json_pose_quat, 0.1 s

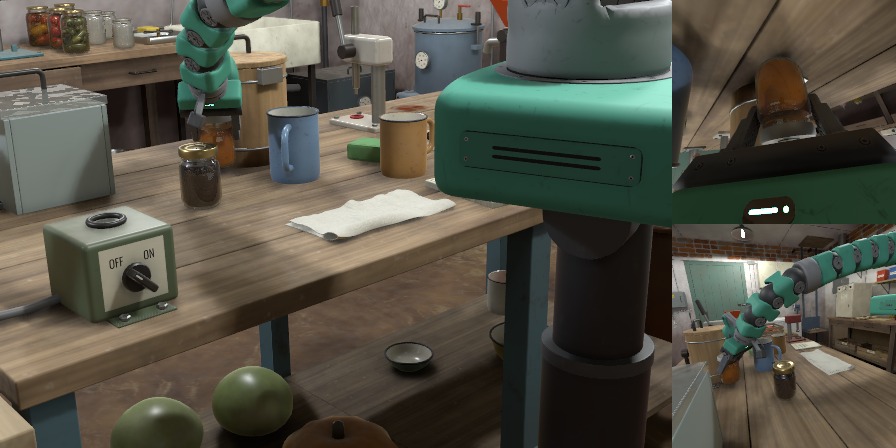R 839 -338 77, 37 -50 -79, 81 59 0, 66. Camera -263 912 432, 53 -79 -31, -84 -55 -3
{"arm": {"position": [0.839, -0.338, 0.077], "rotation": [0.292, 0.427, 0.843, -0.147], "gripper": 0.066}}

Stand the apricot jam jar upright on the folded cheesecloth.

{"arm": {"position": [0.834, -0.331, 0.103], "rotation": [0.290, 0.427, 0.843, -0.147], "gripper": 0.050}}
